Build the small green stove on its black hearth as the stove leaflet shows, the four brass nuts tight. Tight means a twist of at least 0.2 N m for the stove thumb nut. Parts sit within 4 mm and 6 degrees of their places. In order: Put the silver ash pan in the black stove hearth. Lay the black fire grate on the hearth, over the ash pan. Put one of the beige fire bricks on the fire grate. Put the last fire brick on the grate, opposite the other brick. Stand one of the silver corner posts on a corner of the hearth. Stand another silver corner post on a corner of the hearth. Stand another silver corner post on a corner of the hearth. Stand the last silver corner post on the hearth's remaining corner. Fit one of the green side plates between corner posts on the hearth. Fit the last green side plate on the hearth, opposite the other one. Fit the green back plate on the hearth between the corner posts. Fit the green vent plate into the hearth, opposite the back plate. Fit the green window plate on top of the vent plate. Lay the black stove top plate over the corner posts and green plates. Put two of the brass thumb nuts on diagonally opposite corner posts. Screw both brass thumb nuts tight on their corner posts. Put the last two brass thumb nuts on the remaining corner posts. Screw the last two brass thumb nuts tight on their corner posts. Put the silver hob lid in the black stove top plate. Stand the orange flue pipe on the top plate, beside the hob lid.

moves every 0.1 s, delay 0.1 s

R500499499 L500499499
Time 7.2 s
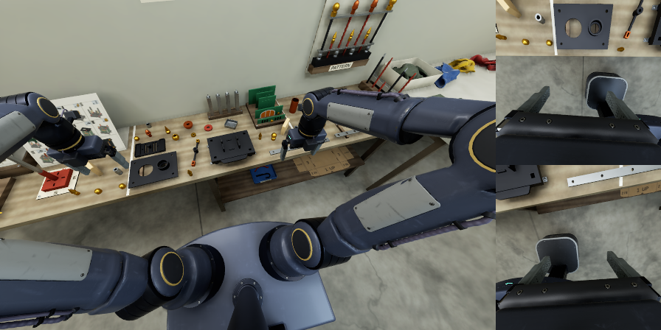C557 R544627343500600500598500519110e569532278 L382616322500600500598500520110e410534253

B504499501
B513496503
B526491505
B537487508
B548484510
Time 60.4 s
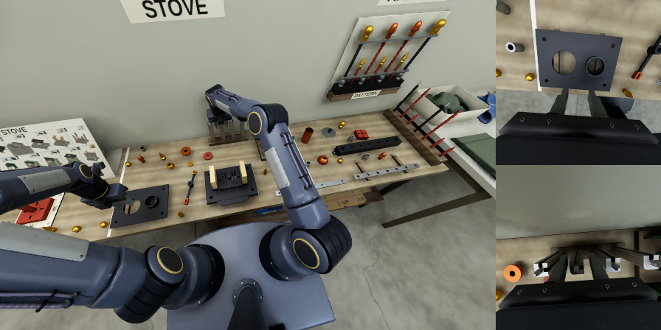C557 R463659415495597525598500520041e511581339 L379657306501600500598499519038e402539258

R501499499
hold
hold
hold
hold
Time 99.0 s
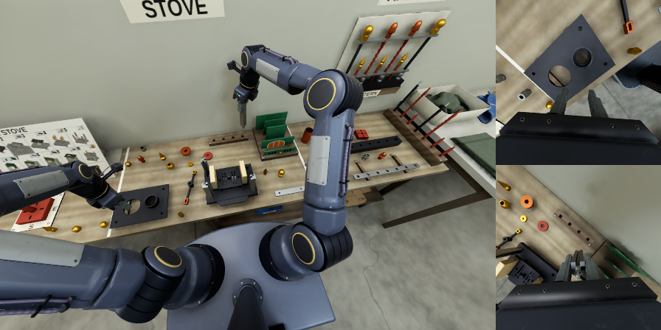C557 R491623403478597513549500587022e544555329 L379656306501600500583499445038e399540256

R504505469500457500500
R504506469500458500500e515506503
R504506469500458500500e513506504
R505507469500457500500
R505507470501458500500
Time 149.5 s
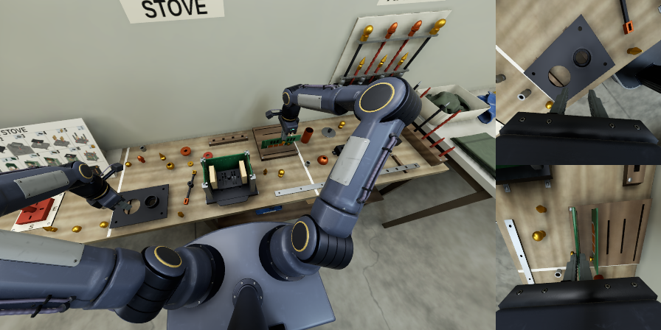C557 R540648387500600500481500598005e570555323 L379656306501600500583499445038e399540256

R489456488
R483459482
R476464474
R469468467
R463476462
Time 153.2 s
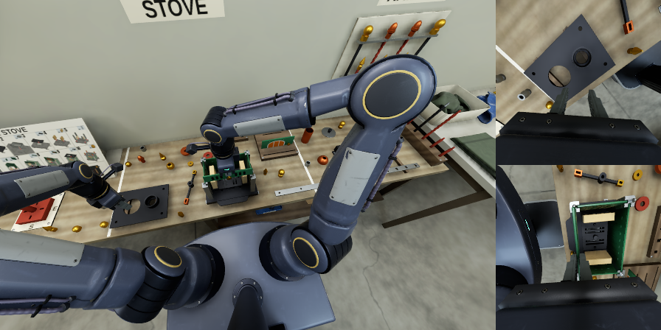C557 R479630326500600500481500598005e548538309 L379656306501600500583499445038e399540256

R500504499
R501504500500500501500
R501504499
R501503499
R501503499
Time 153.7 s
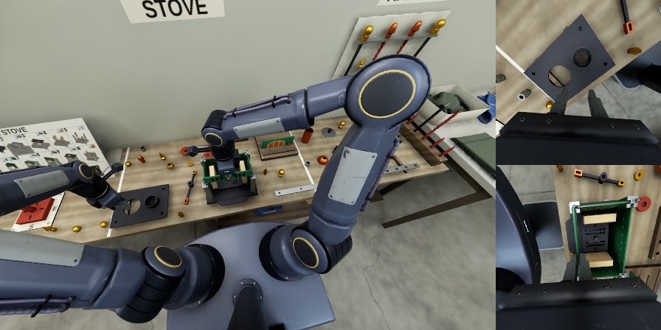C557 R479633326500600500481500598005e548539310 L379656306501600500583499445038e399540256

R501504499
R501504499
R501504499
R501503500
R501503500
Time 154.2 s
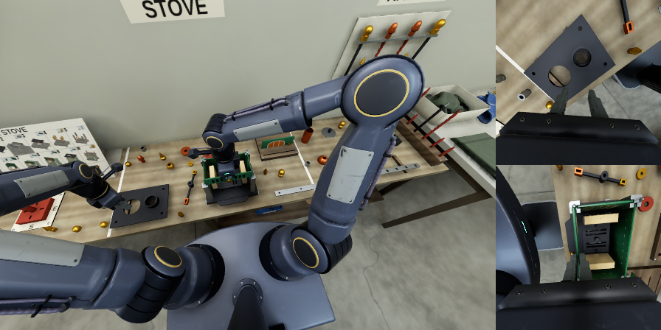C557 R479635326500600500481500598005e547539311 L379656306501600500583499445038e399540256

R501502499
R501501499
hold
hold
hold
R501507499
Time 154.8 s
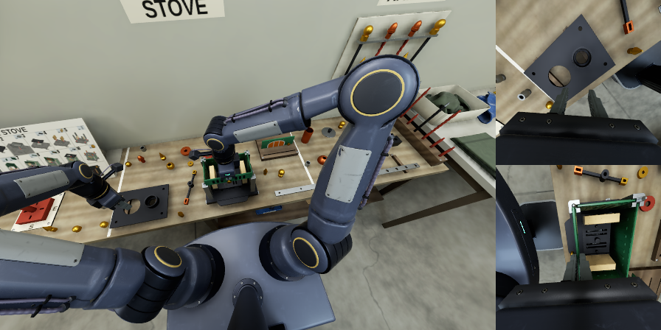C557 R479637326500600500481500598005e546540311 L379656306501600500583499445038e399540256

R501516499
R501525499
R501532499
R500535499
R501534499
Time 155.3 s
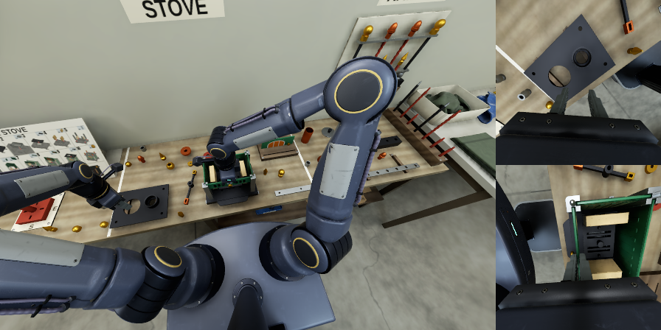C557 R479648326500600500481500598005e542543316 L379656306501600500583499445038e399540256

R501532499
R501528499
R501521499e489511512
R501514499e492509509
R501508499e494506504
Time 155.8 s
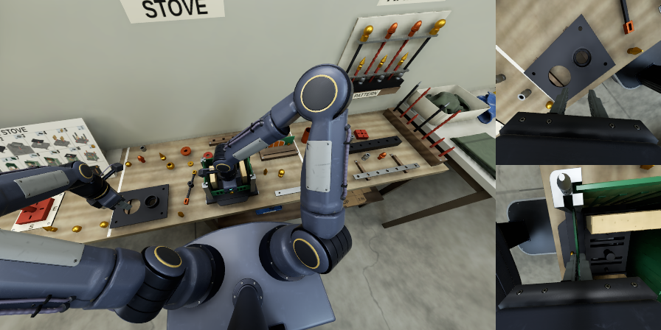C557 R479665326500600500481500598005e533549323 L379656306501600500583499445038e399540256

R501506499e496504503
hold
R501500500
hold
hold
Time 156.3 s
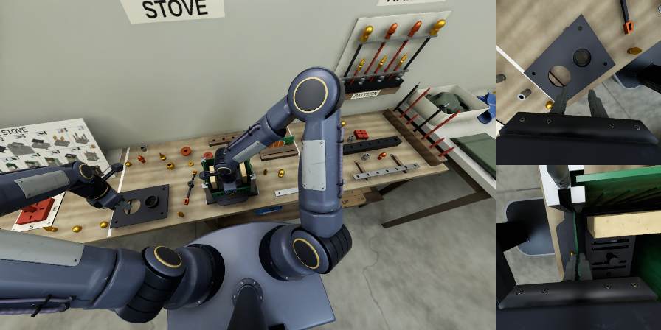C557 R479668326500600500481500598005e532551325 L379656306501600500583499445038e399541256

R501501499500500500510
hold
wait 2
R501500500
hold
hold
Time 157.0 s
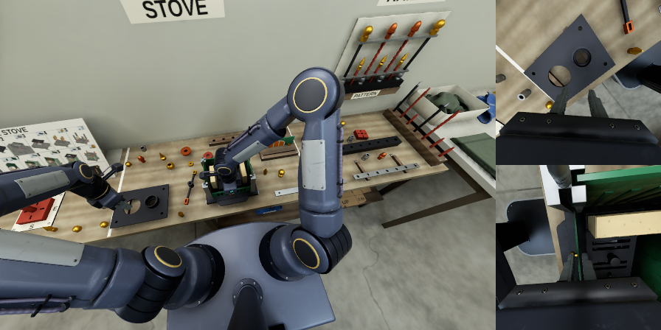C557 R479668326500600499481501598014e532551325 L379656306501600500583499445038e399541256

hold
R501491500
R501481501
R501467500
R501457500
R504453503
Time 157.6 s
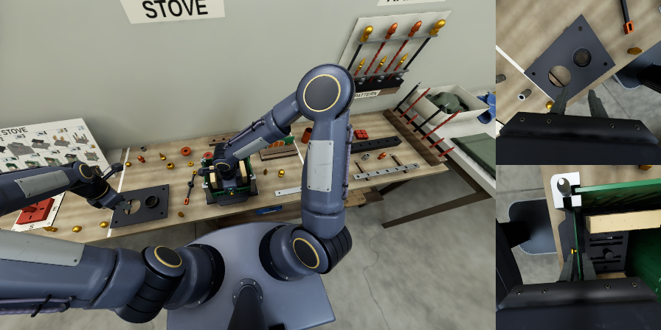C557 R479658326500600500481500598015e539546320 L379656306501600500583499445038e399541256

R509453509500500500511
R516459518
R523468526
R531478537
R537489544
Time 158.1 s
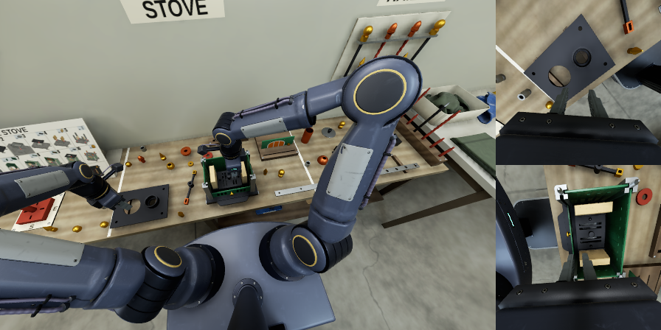C557 R485637334500600500481500598015e551541312 L379656306501600500583499445038e399541256

R540499547
R539506547
R539510547
R539512547
R539513547
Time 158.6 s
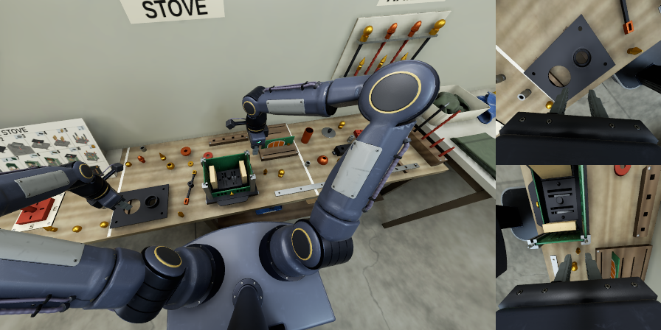C557 R506637359500600499481501598026e560544314 L379656306501600500583499445038e398541256

R539513547
R538513546501500500500
R538513546
R536516544
R531520538
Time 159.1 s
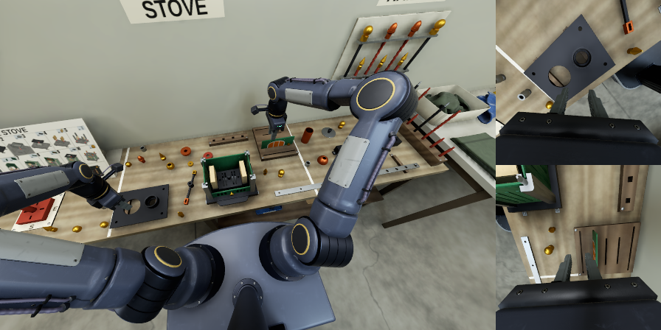C557 R527645385500600499480501598026e566554325 L379656306501600500583499445038e398540256

R524525529e506528520
R516527518
R507522508
R501514502
R500507499
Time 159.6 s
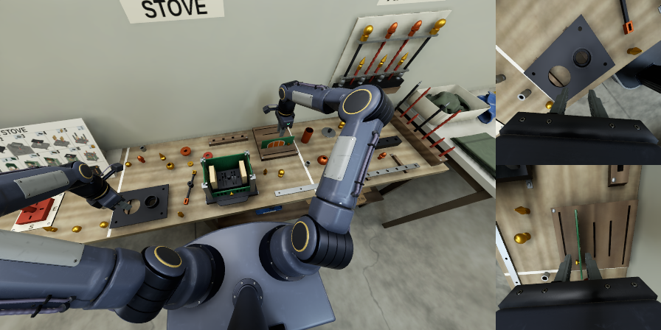C557 R538657399500600499480501598026e568567333 L378656306501600500583499445038e398540256

hold
hold
hold
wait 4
R500506500
R501513500
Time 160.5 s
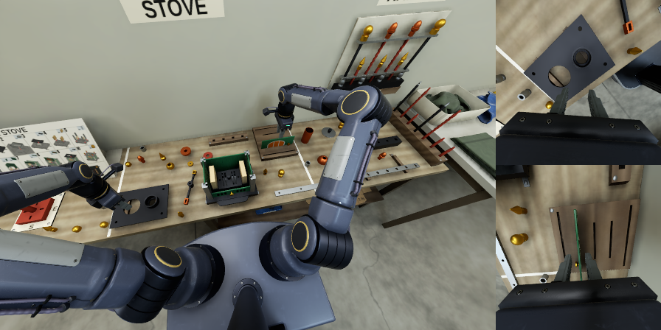C557 R538659399500600500480500598026e568567334 L379656306501600500583499445038e399540256

R501519500
R501522500
R500519499
R500512499
R500505499
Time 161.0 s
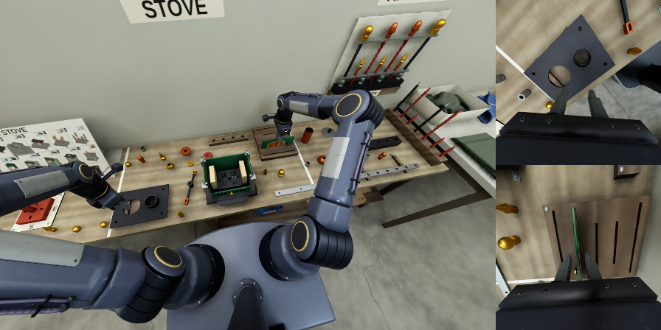C557 R539669399500600500480500598026e568572337 L379656306501600500583499445038e399540256

hold
hold
R500499499501500500474
hold
R500499499500500500500
